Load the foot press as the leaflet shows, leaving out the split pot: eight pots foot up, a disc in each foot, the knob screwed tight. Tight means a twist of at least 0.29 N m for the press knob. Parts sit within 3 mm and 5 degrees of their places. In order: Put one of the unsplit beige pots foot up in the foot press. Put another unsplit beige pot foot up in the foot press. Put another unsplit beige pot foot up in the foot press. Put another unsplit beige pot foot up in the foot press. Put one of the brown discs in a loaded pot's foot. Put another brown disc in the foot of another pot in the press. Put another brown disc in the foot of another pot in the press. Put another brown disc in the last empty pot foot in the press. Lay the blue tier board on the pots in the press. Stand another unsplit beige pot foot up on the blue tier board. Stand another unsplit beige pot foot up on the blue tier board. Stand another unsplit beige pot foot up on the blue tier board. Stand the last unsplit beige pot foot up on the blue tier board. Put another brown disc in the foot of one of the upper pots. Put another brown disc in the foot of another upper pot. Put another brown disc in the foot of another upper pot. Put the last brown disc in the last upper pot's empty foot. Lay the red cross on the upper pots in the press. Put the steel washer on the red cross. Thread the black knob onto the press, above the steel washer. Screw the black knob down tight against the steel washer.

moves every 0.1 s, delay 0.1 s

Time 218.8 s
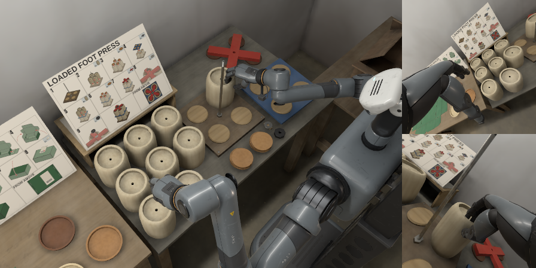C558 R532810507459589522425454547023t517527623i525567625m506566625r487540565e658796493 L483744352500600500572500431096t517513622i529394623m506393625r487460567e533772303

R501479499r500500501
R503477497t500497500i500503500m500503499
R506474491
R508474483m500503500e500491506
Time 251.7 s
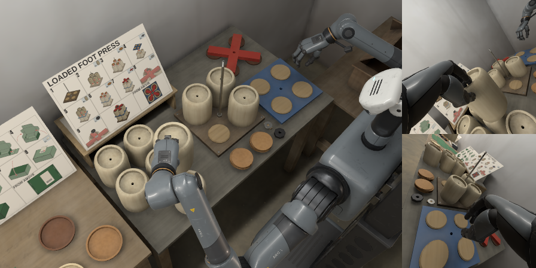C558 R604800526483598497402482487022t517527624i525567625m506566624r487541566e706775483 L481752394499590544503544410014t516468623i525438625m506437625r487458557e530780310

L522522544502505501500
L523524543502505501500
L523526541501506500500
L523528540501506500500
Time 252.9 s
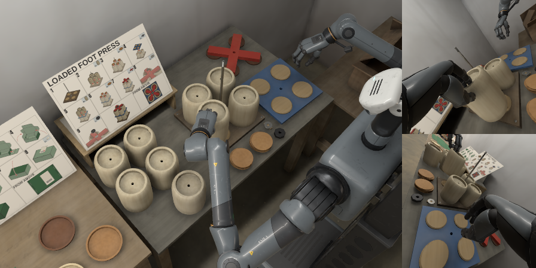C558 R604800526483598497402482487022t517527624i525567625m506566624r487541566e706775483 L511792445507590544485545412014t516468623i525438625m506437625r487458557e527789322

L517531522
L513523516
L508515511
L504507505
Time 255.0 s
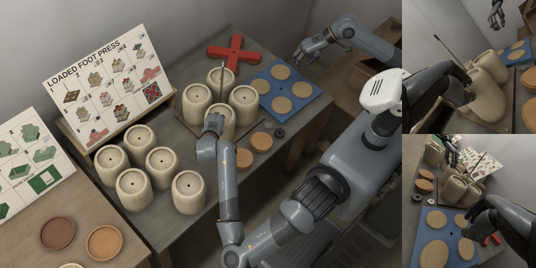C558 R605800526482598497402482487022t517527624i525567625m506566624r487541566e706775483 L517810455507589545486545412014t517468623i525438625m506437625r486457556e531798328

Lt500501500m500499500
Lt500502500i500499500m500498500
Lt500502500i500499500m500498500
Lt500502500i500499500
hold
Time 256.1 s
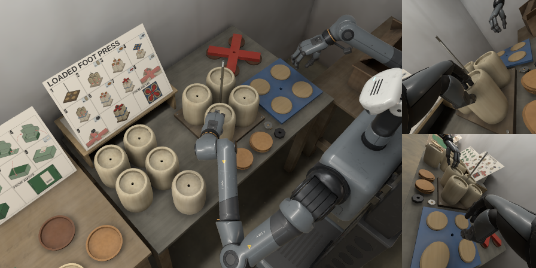C558 R603801524483598497403482486032t517523624i526571625m506571624r487541566e706776482 L517807455508589545486545412021t516472623i525435625m506433625r487458557e530797328

R485512477501492498500t500482500i502517500m500517500 L500476497496506502500r500502506
R482514473501490497500t500482500i502517500m500517500 L500474493494510504500r500501505
R480516470502488497500t500485499i501515499m500515500 L500474487492513505500m500501499r500500504
R480517468502487497500t500490499 L500476481491514505500
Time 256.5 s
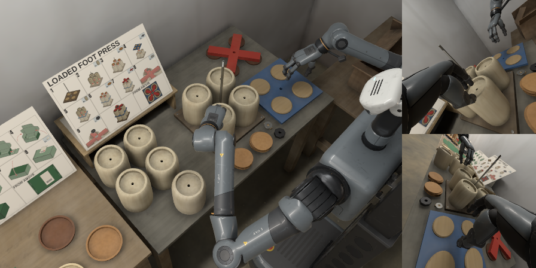C558 R597806514486599496404485475076t517501624i528593625m506593625r487541566e704776484 L517797453508592539476539411022t516472623i525434625m506433625r487460564e523791331

R480517469501487497500 L500482475490514504500
R479516469501487498500i500501500 L500489471490514504500r500500501
R479516468501488498500 L501498469490515505500
R479516467501488497500 L502505469490515505500
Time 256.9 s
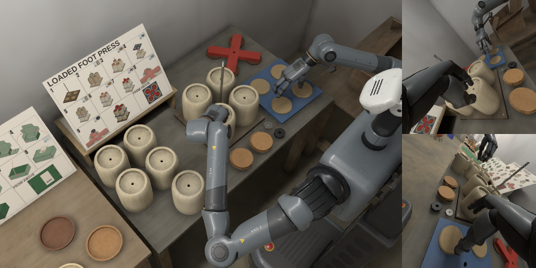C558 R588813500491600496410490457095t517491623i529603624m506602625r487541566e698777489 L518790442508597524456525414021t516472623i525434625m506434624r487460566e518782330

R480515467501487497500 L503512472490514505500
R481515467502487498500 L505518476490514504500
R481514467502487498500 L505520480491513504500
R481514466501488497500 L504518484493511503500
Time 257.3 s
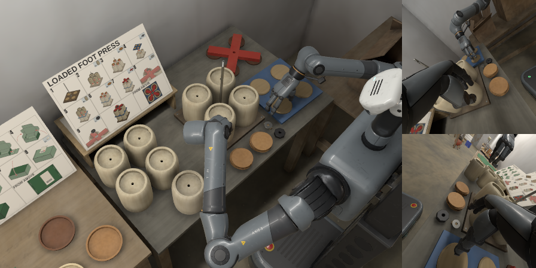C558 R580820486496600497420495440095t517491623i529603625m506602625r487541566e687781494 L519794430504600509437509423021t516472623i525434625m506434624r487460567e517778327

R481513466500493498500 L503513488495508502500
R481513466500498500500 L502508492496505502500
R482511468 L502504495
R483510470
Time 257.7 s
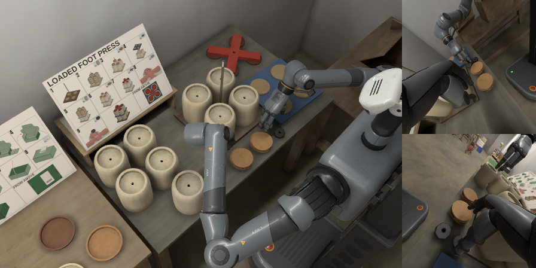C558 R572826471500600498427499431095t517491623i529603625m506602625r487541566e676788495 L520800424500600501428501431021t516472623i525434625m506434624r487460567e517777326

R484508474
R485506479
R489504485
R493503490
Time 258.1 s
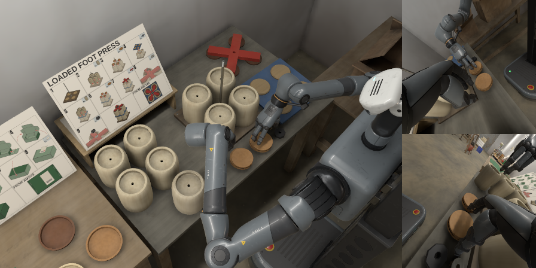C558 R565830459499600498427498431095t517491623i529603625m506602625r487541566e668794494 L521800424500600500427500431021t516472623i525434625m506434624r487460567e517777326

R497501495
R499500498
hold
hold
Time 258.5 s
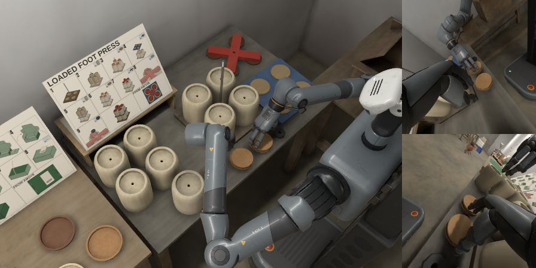C558 R563830456499600498427498431095t517491623i529603625m506602625r487541566e666795493 L521800424500600500427500431021t516472623i525434625m506434624r487460567e517777326

R500505500
R500511500
R499514500
R499514501
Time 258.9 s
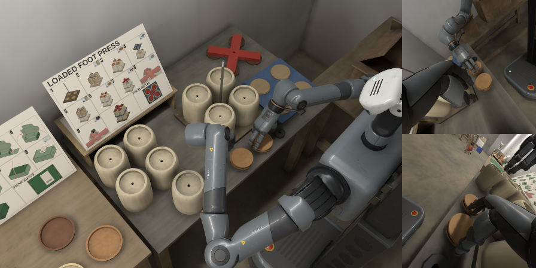C558 R563833456499600498427498431095t517491623i529603625m506602625r487541566e666796493 L521800424500600500427500431021t516472623i525434625m506434624r487460567e517777326

R500513501
R500511500
hold
hold
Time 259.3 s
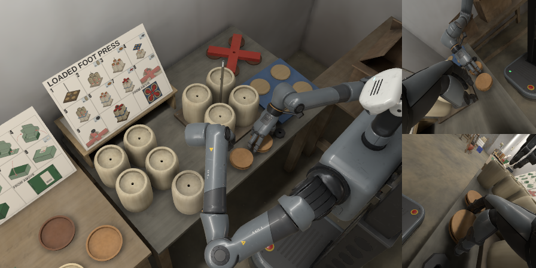C558 R562839457499600498427498431095t517491623i529603625m506602625r487541566e666797491 L521800424500600500427500431021t516472623i525434625m506434624r487460567e517777326

R500500500
Rt500508501i499494500m500494500
Rt500513501i499488500m500489500
Rt500513500i499488500m500488500
Rt500501500i500501500m500501500
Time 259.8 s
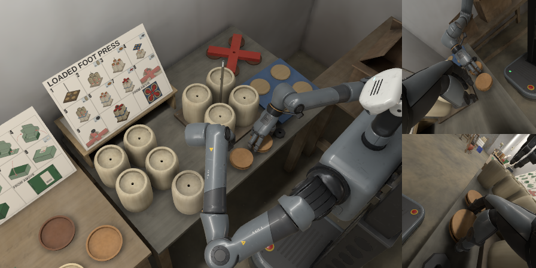C558 R562839457499600498427498431083t517497624i528596625m506597625r487541566e666797491 L521800424500600500427500431021t516472623i525434625m506434624r487460567e517777326

Rt500508502i500500501m500499500r500500498
Rt501515502i500496501m500496500r500500497
Rt501515502i500493501m500494500
Rt501514501i499491501m500491500r500500497
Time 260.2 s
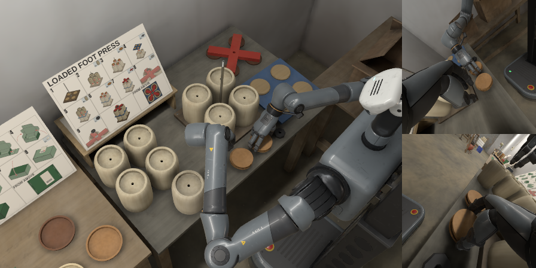C558 R562839457499600498427498431081t517499624i528596625m506597625r487541565e666797491 L521800424500600500427500431021t516472623i525434625m506434624r487460567e517777326

Rt501514501r500500497
hold
Rr500500497
R500496500
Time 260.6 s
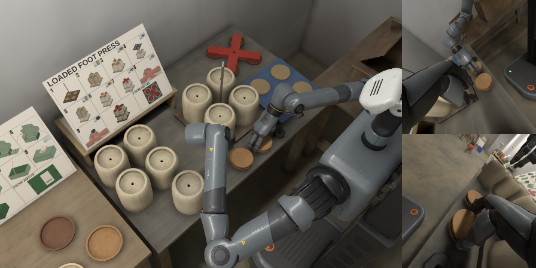C558 R562839457499600498427498431080t517499624i528595625m506596625r487541561e666797491 L521800424500600500427500431021t516472623i525434625m506434624r487460567e517777326

R500489500
R499481500r500501498
R498475500
R496467500
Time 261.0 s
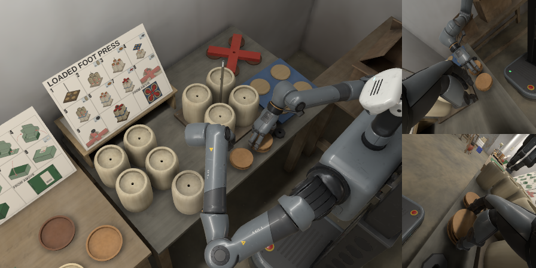C558 R562834457499600498427498431080t517499624i528595625m506596625r487541559e666796492 L521800424500600500427500431021t516472623i525434625m506434624r487460567e517777326

R494458503r500501499
R493453507
R493452512
R492453517
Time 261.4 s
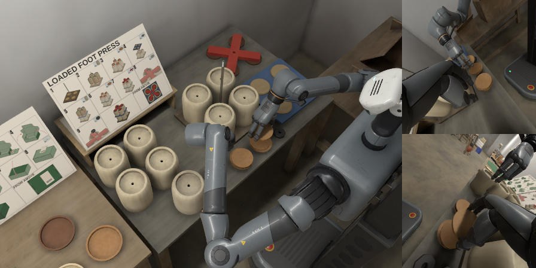C558 R560817458499600498427498431080t517499624i528595625m506596625r487542557e661791497 L521800424500600500427500431021t516472623i525434625m506434624r487460567e517777326

R492456524
R493463532
R494470539
R493477544
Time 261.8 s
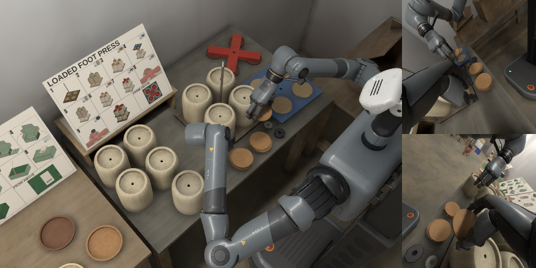C558 R557799468499600498428498431080t517499624i528595625m506596625r486542557e655783502 L521800424500600500427500431021t516472623i525434625m506434624r487460567e517777326

R492483548
R489487549
R485489549
R479491546
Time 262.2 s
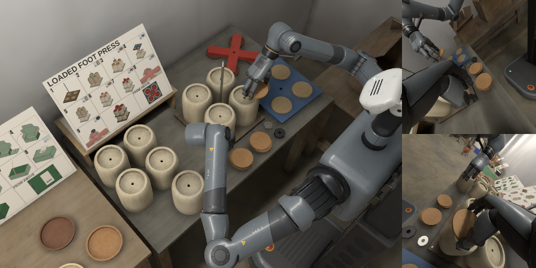C558 R553791488499600498428498431080t517499624i528595625m506596625r486542557e651777505 L521800424500600500427500431021t516472623i525434625m506434624r487460567e517777326

R472493542
R465497536
R458501530
R458507523
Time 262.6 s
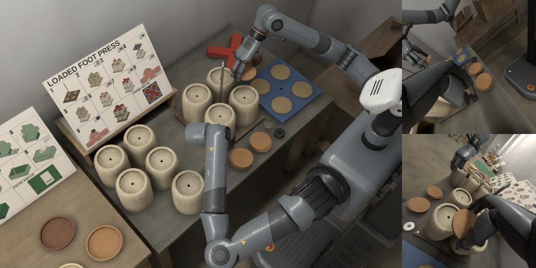C558 R541788506499600498428498431080t517499624i528595625m506596625r486542557e637771506 L521800424500600500427500431021t516472623i525434625m506434624r487460567e517777326

R462513518
R469520512
R477525507
R486526503
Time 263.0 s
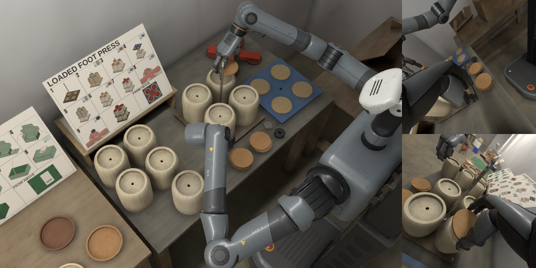C558 R525793514500600498428498431080t517499624i528595625m506596625r486542557e620765501 L521800424500600500427500431021t516472623i525434625m506434624r487460567e517777326

R493522500
R497517499
R499513499
R500509500
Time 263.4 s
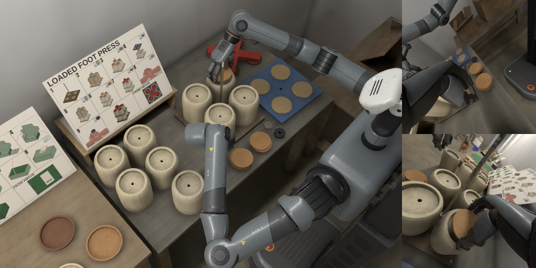C558 R521803515500600498428499431080t517499624i528595625m506596625r486542557e616767499 L521800424500600500427500431021t516472623i525434625m506434624r487460567e517777326

R500505500
hold
hold
R501501500 L501502501t501506500i501495499m500494500
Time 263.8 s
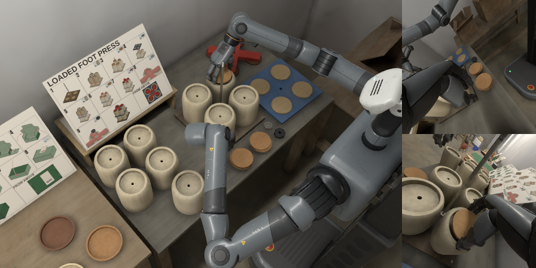C558 R520805515499600499428498431080t517499624i528595625m506596625r486542557e616768498 L521800424500600500427500431021t516472623i525434625m506434624r487460567e517777326

R502501500 L503504502t501512500i501489499m500489500
L504506503t500516500i501485500m500484500
Rt501511501i500494501m500494500 L506507504t500517500i502483500m500483500
Rt500504500i500498500m500498500 L507508504t500518500i502483500m500483500
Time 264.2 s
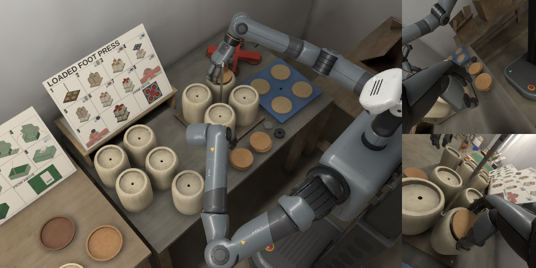C558 R521805514499600499428498431080t517499624i528595625m506596625r486542557e617769498 L522802425500600500427500431048t517485624i526421625m506421624r487460567e517777326

Rt500499500i500501500m500501500 L507510505t500518500i502483500m500483500
Rt500499500 L508512506t500514500i501487501m500484500
R500500500t500499500i500502500m500502500 L509513507t500510499m500490500
R500493500t500498500i500503500m500503500 L511515507500499500500i500496499
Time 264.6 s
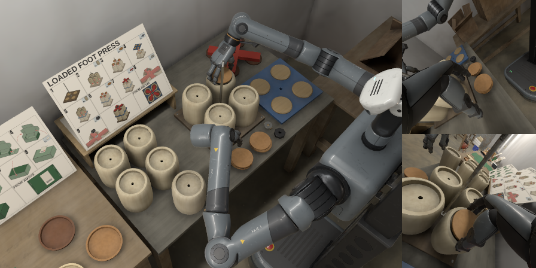C558 R521805515499600499428498431083t517497624i528597625m506597624r486542557e617769499 L525807427500600500427500431090t517506624i528400625m506400625r487460567e518779327

R501484500t500496499i500504500m500506500r500499501 L511516508500498500500
R506475499t500495499i500504500r500499505 L512516508501498500500
R514473497r500498506 L513516508501498500500
R526476493r500498506 L513517508500498500500
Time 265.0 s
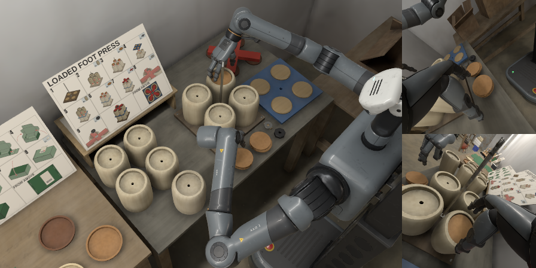C558 R523798514499600499428499431093t516493623i529602625m506602624r487541560e617767500 L530814431500600500429500429093t517509623i528402626m506397624r487460567e519783329

R536482489499500500500r500499505 L513517508500498500500
R544490485e547513512 L512517508501498500500
R549497481 L512516507501498500500
R550502477r500500501 L511514506501498500500
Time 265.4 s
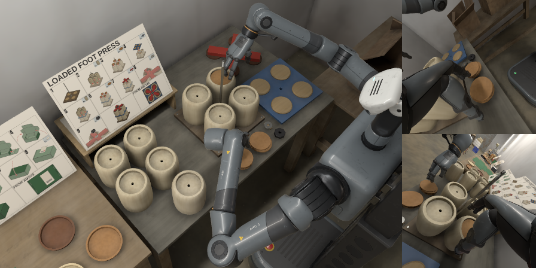C558 R539791510499600499427498431095t516491623i529602625m506603624r487540566e633771505 L535822434500600500431501427093t517509623i528402626m506397624r487460567e520787331

R549503475500500499500 L510513505500498500500
R546505470 L508512504500498500500
R542506466 L507510503
R537509461 L506509503
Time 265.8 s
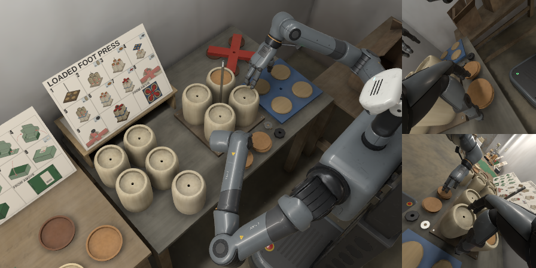C558 R559793498499600499427499432095t516491623i529602625m506603624r487540566e655777505 L539827436500600501433501425093t517509623i528402626m506397624r487460567e522790332

R532512458499500499500 L506508502500499500500
R528514462 L504505502
R524514469 L503504501
R518512478
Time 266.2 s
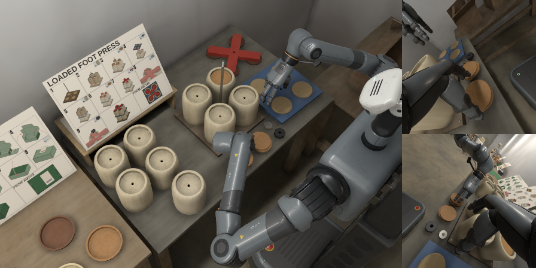C558 R573797482499600499427499432095t516491623i529602625m506603624r487540566e671780502 L541830437501600501434501425093t517509623i528402626m506397624r487460567e523792332

R512509486
R506505493
R502502497 L500500500
hold
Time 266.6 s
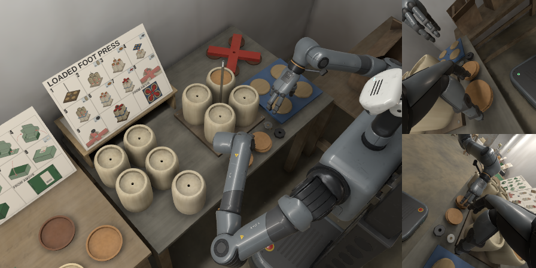C558 R578801477499600499427498432095t516491623i529602625m506603624r487540566e678781499 L542830437500600501434501425093t517509623i528402626m506397624r487460567e523792332

hold
R500500500
hold
L500501500
L500506500
L500511500501499499500
L500514501
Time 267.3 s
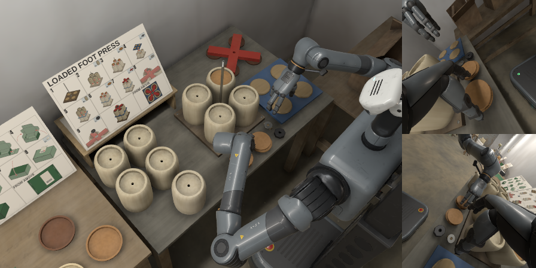C558 R578801477499600499427498432095t516491623i529602625m506603624r487540566e678781499 L542831437500600501434501425093t517509623i528402626m506397624r487460567e523792332

L500514501
L500513500
L500510500
L501506500
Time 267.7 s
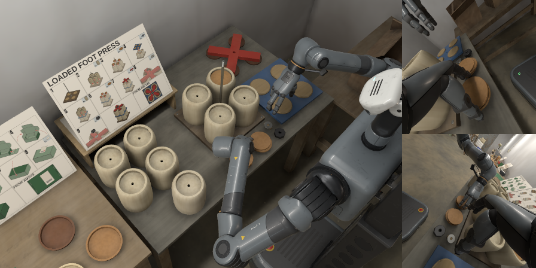C558 R578801477499600499427498432095t516491623i529602625m506603624r487540566e678781499 L542837438501600501435502424093t517509623i528402626m506397624r487460567e525794332

hold
hold
Lt500494501i500498499m500503500
Lt500489501i500504499m500509500
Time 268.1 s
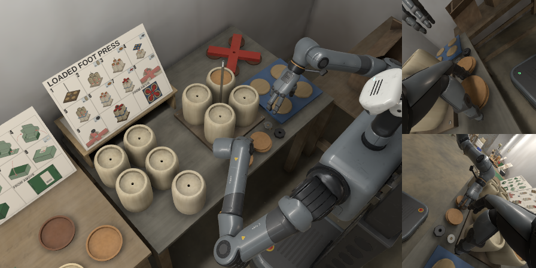C558 R578801477499600499427498432095t516491623i529602625m506603624r487540566e678781499 L542839438501600502435502424093t517509623i528402626m506397624r487460567e526795332

Lt500487500i499507498m500512500
Lt500496500i499506498m500511500
Lt500496501i501496500m500501500r500500499
Lt501489502i500498502m500502500r500500497
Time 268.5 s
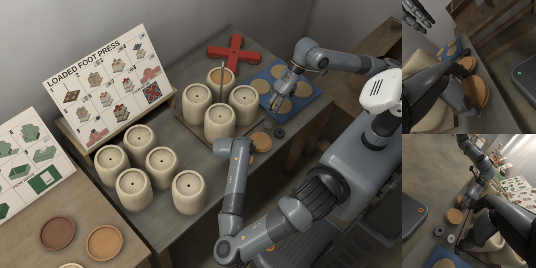C558 R578801477499600499427498432095t516491623i529602625m506603624r487540566e678781499 L542839438501600502435502424081t517503623i528406624m506406624r487460567e525795332

Lt501481502i500502502m500504500
Lt500485501m500507500r500500497
Lt500486501i500506501m500511500r500500497
Lr500500497
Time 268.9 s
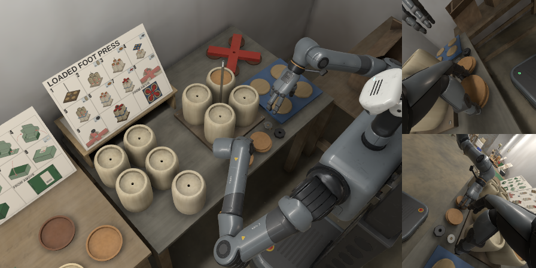C558 R578801477499600499427498432095t516491623i529602625m506603624r487540566e678781499 L542839438501600502435502424080t517499624i528402626m506402624r487460563e525795332

Lr500500497
L500499500r500500497
L500492500
L499484500r500499498
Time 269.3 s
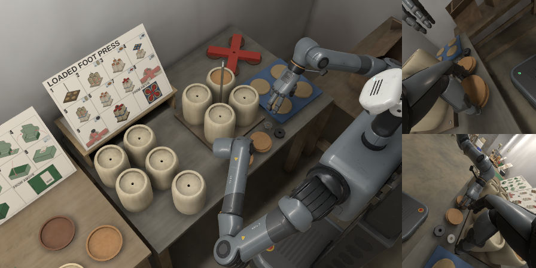C558 R578801477499600499427498432095t516491623i529602625m506603624r487540566e678781499 L542839438501600502435502424080t517499624i528403626m506403624r487460559e525795332

L498476499
L496469499
L493460501r500499499
L489453503
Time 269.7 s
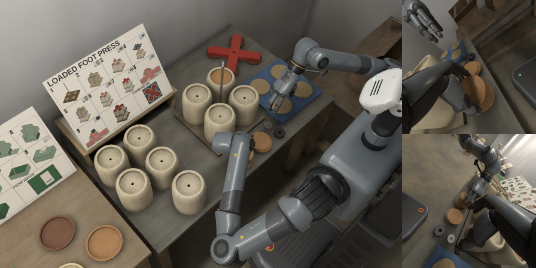C558 R578801477499600499427498432095t516491623i529602625m506603624r487540566e678781499 L541827438501600502435502424080t517499624i528404626m506403624r487459558e523791332

L486450505
L483450508
L477453513
L473458518
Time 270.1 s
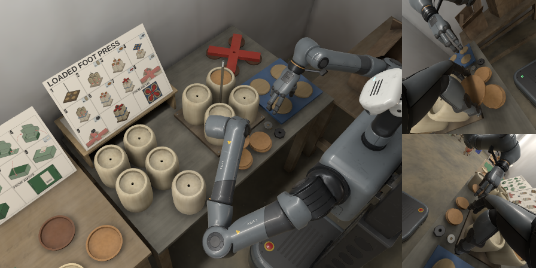C558 R578801477499600499427498432095t516491623i529602625m506603624r487540566e678781499 L534806440501600502435502424080t517499624i528404626m506403624r487458557e517785337

L469465524
L466472528
L464478532
L464483536
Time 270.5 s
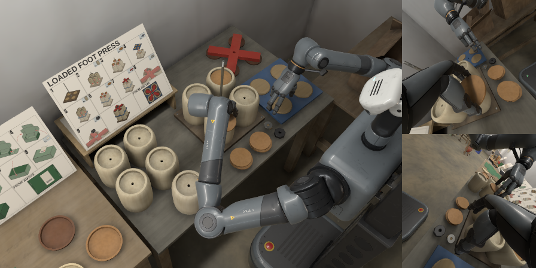C558 R578801477499600499427499432095t516491623i529602625m506603624r487540566e678781499 L520791451502600501435502424080t517499624i528404626m506403624r487458557e510778350

L466487540
L469492544
L473498547
L477504548
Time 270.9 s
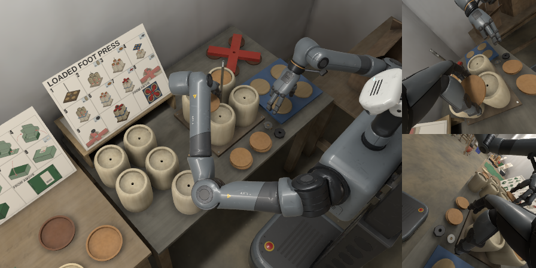C558 R578801477499600499427499432095t516491623i529602625m506603624r487540566e678781499 L505786468502600501434502425080t517499624i528404626m506403624r487458557e508772369

L481512547
L485518543
L490524534
L494528524
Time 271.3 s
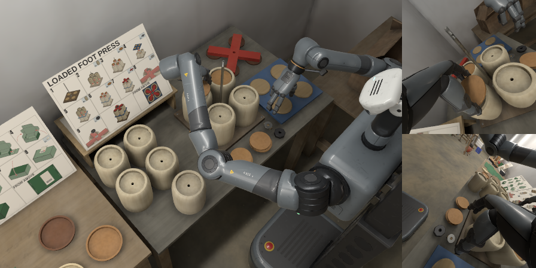C558 R578801477499600499427499432095t516491623i529602625m506603624r487540566e678781499 L498792487502600501434502425080t517499624i528404626m506403624r487458557e513765390

L496526513
L498522506
L500517502
L500513500
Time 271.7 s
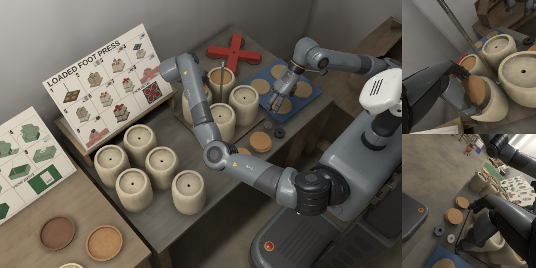C558 R578801477499600499427499432095t516491623i529602625m506603624r487540566e678781499 L497802493502600501434502424080t517499624i528404626m506403624r487458557e517765398

L500508499
hold
L500501500
hold
hold
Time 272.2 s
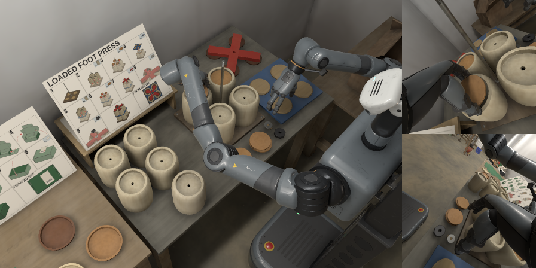C558 R578801477499600499427498432095t516491623i529602625m506603624r487540566e678781499 L497805493501600501435502424080t516500624i528404626m506403624r487458557e517767397

R497505497
R492511494500499500500 L500501499
R488518490500498500500
R485524487500497500500 Lt501489500i500503500m500507500r500499499
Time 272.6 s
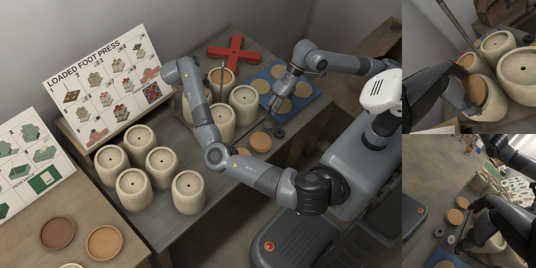C558 R576803476499600498427498431095t516491623i529602625m506603624r487540566e677782499 L497805492501600501435501424080t516500624i528404626m506403624r487458557e517767397

R483530484500496500500 Lt501496500i500501500m500502500r500499500
R481534482500496501500 Lt500501500i500499500m500499500r500501500
R481536480500496501500 Lt500501501i500500501m500499500r500501501
R483535479500496501500 L500498500t500502501i500500501m500498500
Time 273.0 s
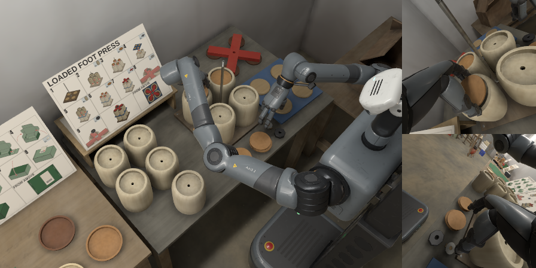C558 R569815469500600498431498428095t516491623i529602625m506603624r487540566e670788497 L497805492501600501435502424082t516501624i528403626m506402624r486457557e517767397

R485531481 L500492500t500502500i500498500m500498500
R488525484500499501500 L500485499t500503500i500497499m500497500
R492518488500499500500 L501477495t500504499i500496499m500496500r500501503
R495512492 L503473490t500505499r500501505
